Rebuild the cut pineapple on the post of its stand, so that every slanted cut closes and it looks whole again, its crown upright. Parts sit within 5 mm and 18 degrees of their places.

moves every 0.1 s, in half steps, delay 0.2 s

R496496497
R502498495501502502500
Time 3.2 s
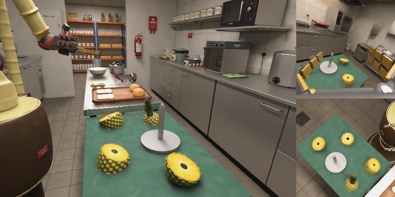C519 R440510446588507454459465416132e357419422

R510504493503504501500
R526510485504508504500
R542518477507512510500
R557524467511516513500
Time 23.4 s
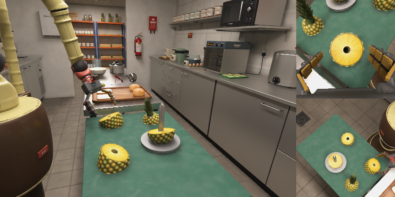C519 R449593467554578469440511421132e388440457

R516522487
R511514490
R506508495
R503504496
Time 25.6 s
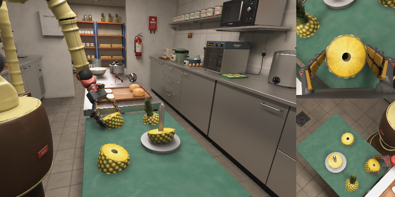C519 R455602463554578470440511421113e395448459

R508432494500490500500
R521420487496480502500
R532422479496472504500
R542432477496468504504
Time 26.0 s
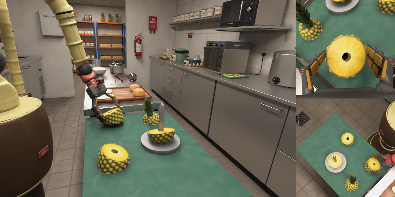C519 R456593463555579471442510419112e392441453

R546442475495466503500
R546446475492464502500
R545450473492464502500
R545452473494466501500
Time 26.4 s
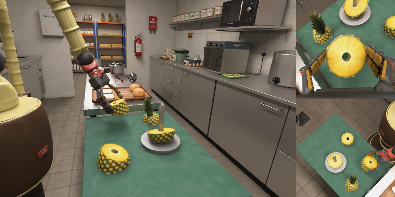C519 R465580459557580483463506407111e388430439

R546454472494466501500
R546456470492466502500
R546458470492464502500
R547460470494466501500
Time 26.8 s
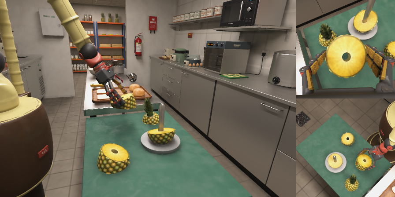C519 R476571453558581495490501400111e386425429

R546460468494466501500
R545460469493466499500
R545462469491466500500
R546462470491466500500
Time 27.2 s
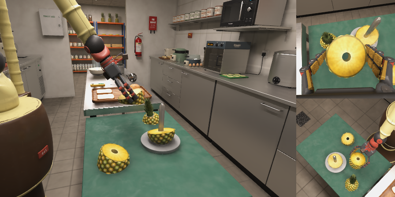C519 R487563447556583507518496402112e387422422

R546466470492464502500
R543466470494464501500
R542468468494466501500
R540468469492466502500
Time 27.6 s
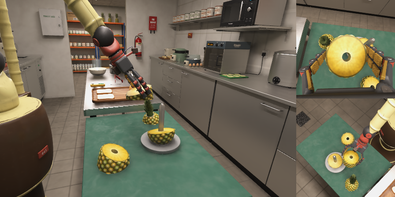C519 R497556441551584517544491411112e392419417

R538470470492464502500
R538472470491464500500
R537476470491466500500
R537478470492466502500
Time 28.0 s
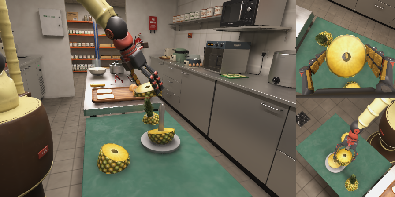C519 R507551435543586526567488427112e398420413

R535484471492466502500
R534490474492466502500
R525504479494472501500
R518514482496480500500
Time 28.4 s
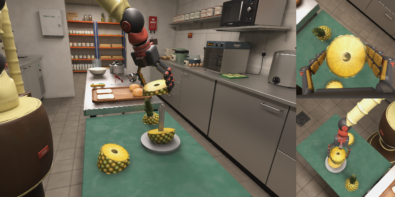C519 R516548429534589531585486448112e406423409

R506516490498490501500
R500510496
R495504498499500498500
hold
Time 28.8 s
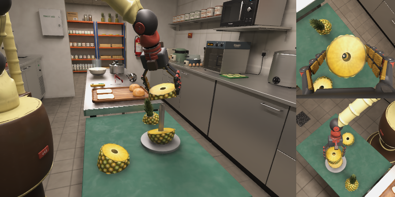C519 R521551426527590533592486463111e413427407

R496494497500500500500
hold
hold
R501496497
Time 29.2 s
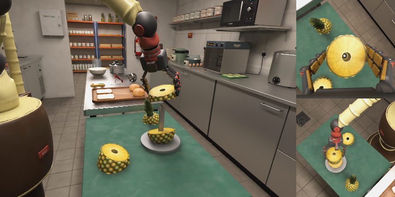C519 R520552426528590533592485464111e414428407

R500498496501500502500
R498502496
R500508496
R498514496
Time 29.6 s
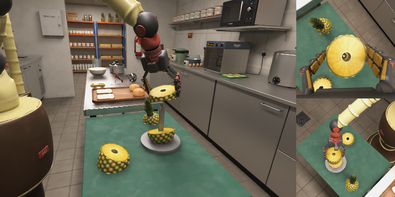C519 R521553426527591533592486464111e415428407

R496516497500502500500
R496518497
R497522499
R500538496
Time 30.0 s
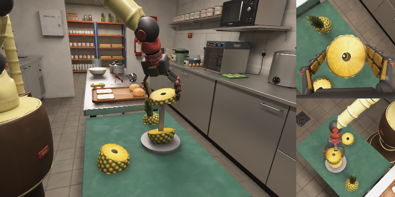C519 R521557426526591533592487463111e417430407

R501548497
R501554497
R500554496
R501558497498500496500
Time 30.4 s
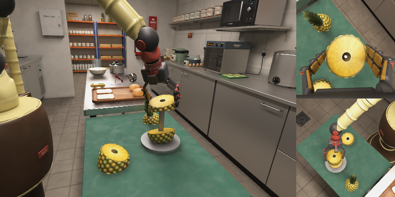C519 R520565426526591533592488463111e421433407

R501560497
R501556497
R501550497
R500534496
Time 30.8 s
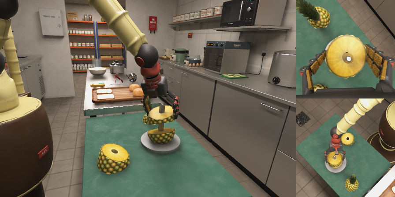C519 R520578426525591533592488463111e427440406

R501524497
R501510497
R501500497
hold
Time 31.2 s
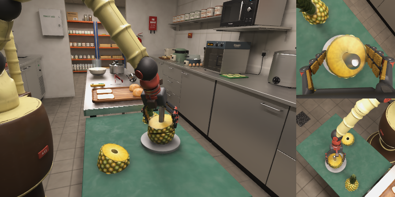C519 R520588426526591533592488463111e432445406

R501502497499500498520
hold
R501500497
hold
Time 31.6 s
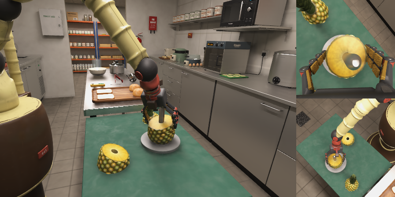C519 R520588426526591533592487463112e432445406

hold
hold
hold
hold
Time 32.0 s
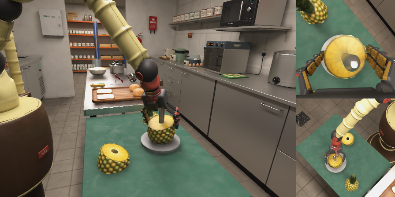C519 R521589426526591532592487463123e432446406

hold
hold
R499496498
hold
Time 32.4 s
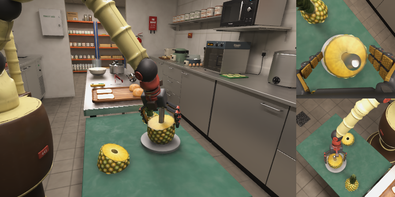C519 R520589426526591532592487463132e432445406

R496494497
hold
hold
hold
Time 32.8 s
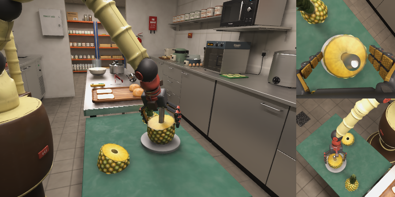C519 R521589426526591532592487463132e432445406

R496492497
R496486496
R491476491
R487466487
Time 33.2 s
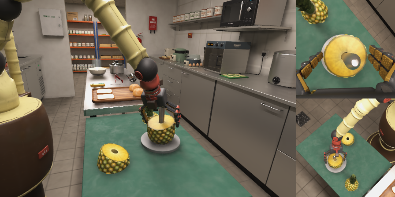C519 R520588426526591532592487463132e431445406

R485456483
R479448479
R462446468500508500500
R444446459500520500500
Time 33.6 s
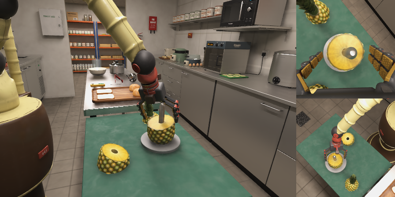C519 R518580423527591532592486463132e427440405

R425458453500528500500
R417472450500532500500
R415488451501536502500
R419496454499536503500
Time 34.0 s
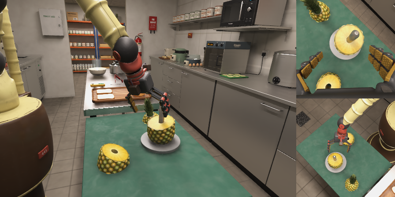C519 R505571414532591528585486449132e414430403

R419504455499536503500
R419508455498536501500
R419514455498536501500
R422520456498534501500
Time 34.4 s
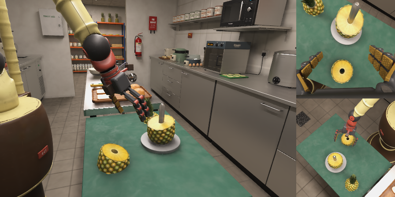C519 R488570404538591518568486428132e399423402

R428528458498534501500
R433536460496536502500
R445550462497534504500
R462558470497528504500
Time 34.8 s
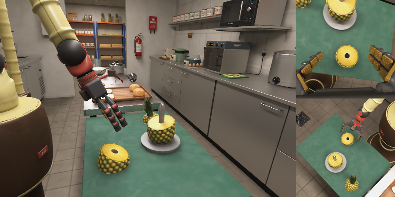C519 R472575395542591507546485413132e388423403

R485556479498518501500
R502546490497508499500
R507532496
R506518499
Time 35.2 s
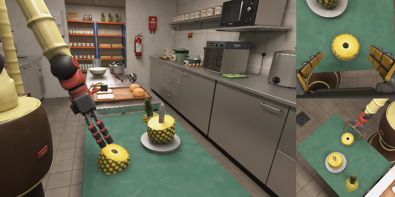C519 R466587390541591498530485406132e384432403

R502506499500500500500
hold
hold
R499496498
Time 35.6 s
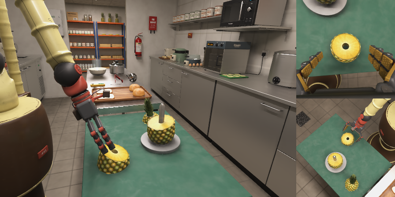C519 R467591390540591498530484406132e386437403

hold
hold
R502500499500504500500
R505506502500508500500
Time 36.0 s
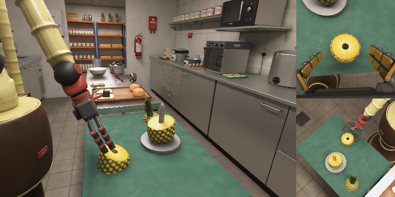C519 R467591389541591498530484406132e386437403

R512520501500508500500
R517532498500506500500
R519538497
R518538496499502498500
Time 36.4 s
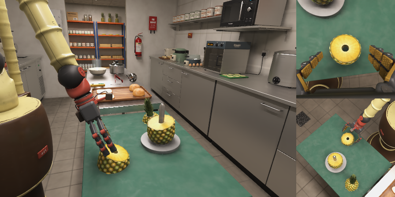C519 R470594390540592496525484405132e389439403

R513532496
R508522498
R504510500
R502504499
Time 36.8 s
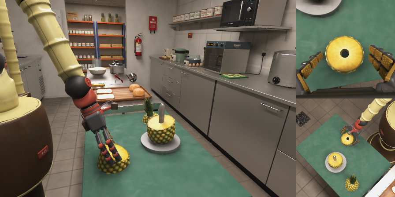C519 R474602389540591495524484404132e393447402

hold
hold
hold
R499498498500500500470
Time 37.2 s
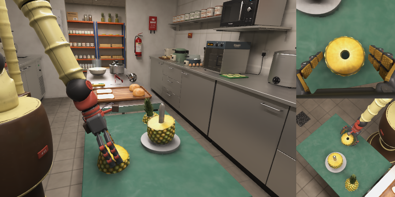C519 R474604389540591495524484404132e393450402

hold
hold
R497496499
hold
hold
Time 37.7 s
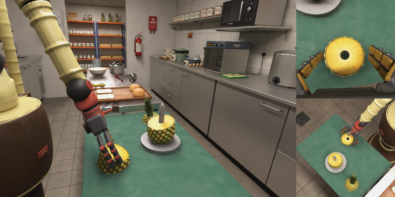C519 R474604389540591495524484404130e394450402

hold
hold
hold
hold
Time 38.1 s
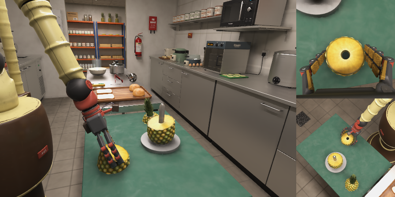C519 R474604389540591495524484404110e394450402

hold
hold
R498494501502500499493
R498486501502500499504
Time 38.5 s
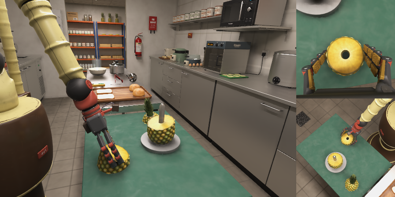C519 R474604389540591495524484404106e394450402

R497472499
R497456499
R502438504499502498500
R512424510499506498500
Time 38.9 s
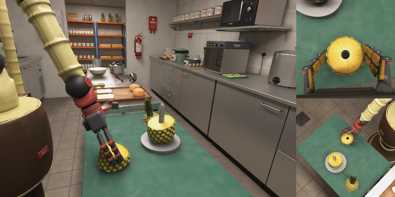C519 R474600389541591495524484404106e393448402

R526414521502512495500
R539412529503516492500
R547412535502518490500
R553414538504518489500
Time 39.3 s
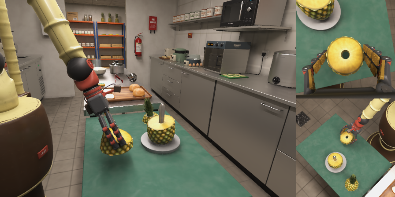C519 R478584392543590492517484403105e392435404

R556416541506518490500
R560420544506520490500
R563424545507520492500
R564426546507520492500
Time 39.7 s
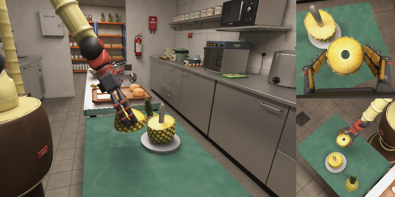C519 R490567401548587488502485401106e393423409

R564432548510520493500
R568440551511520495500
R572452554513518498500
R573466553513518498500
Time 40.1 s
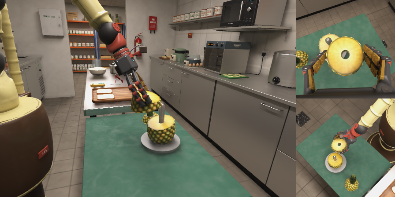C519 R505553411550585485485491402106e396417414

R560492544511514499500
R539514529508510498500
R518518513505506497500
R503510501
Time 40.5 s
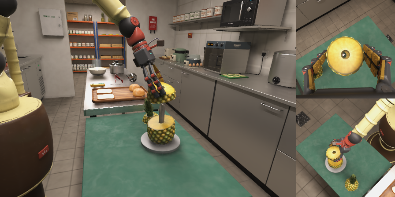C519 R520550422547587485473498404106e404420418

R494502496
hold
hold
hold
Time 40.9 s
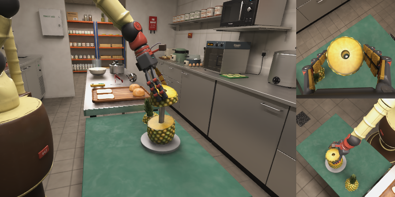C519 R521553423548586485471500404106e408422420

hold
hold
R496496497
R494500496501502502500
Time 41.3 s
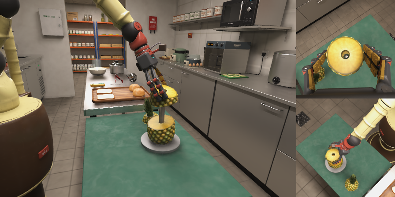C519 R521553423548586485471500404106e408423420

R493504495501504502500
R493508495501506502500
R494512496
R496514500500502500500
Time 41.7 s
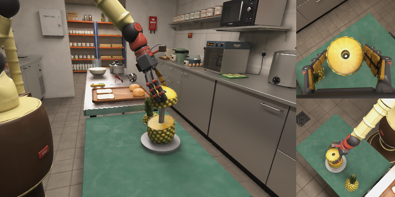C519 R521554423547587485469500405106e409423420

R497516499
R497520499
R496524497
R497532499
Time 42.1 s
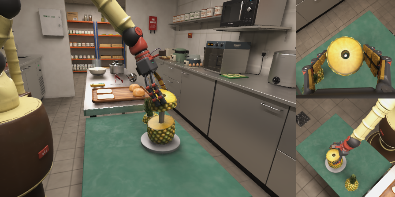C519 R520559423546587484467500405106e411424420

R497544499
R499552498
R499554498
R497550499
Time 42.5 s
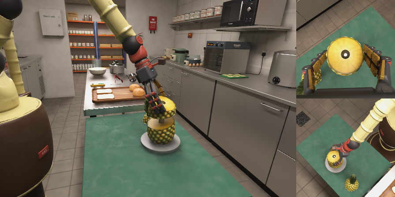C519 R520568423546587484468500405105e416428421

R497538499
R497520499
R497508499
R497506499502500499504
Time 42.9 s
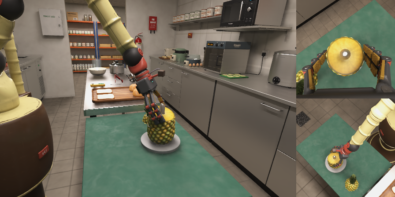C519 R520578423546587484467500405106e422434422

hold
R497508499500500500526
hold
R497506499
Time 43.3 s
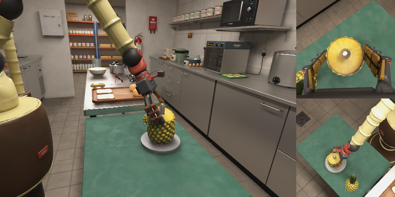C519 R520578423547587483467500406106e423435422

hold
hold
R495492498502500499500
hold
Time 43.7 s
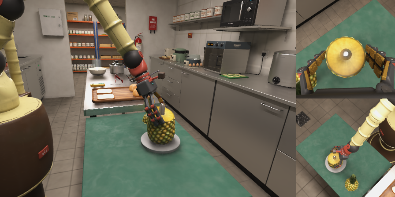C519 R521580423546587483467499405120e423435423

R496496497
hold
hold
R496496497
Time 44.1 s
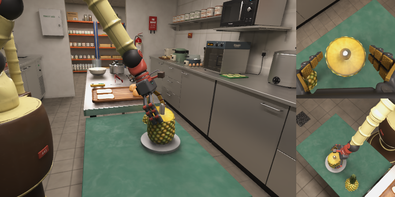C519 R520579423547587484467500406132e423435422

hold
hold
hold
R497496499
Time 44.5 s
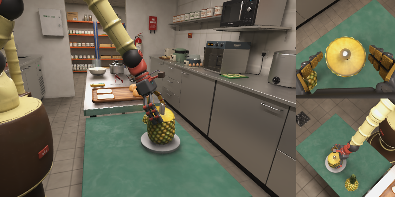C519 R520579423547587484467500406132e423435422

hold
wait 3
R495492498
R491486500
R484474504
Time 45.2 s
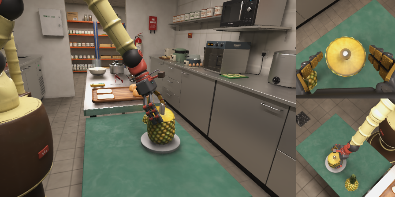C519 R520579423547587484467500406132e423435422

R478464504
R472454507500498500500
R468446512500494500488
R464446518499482498500
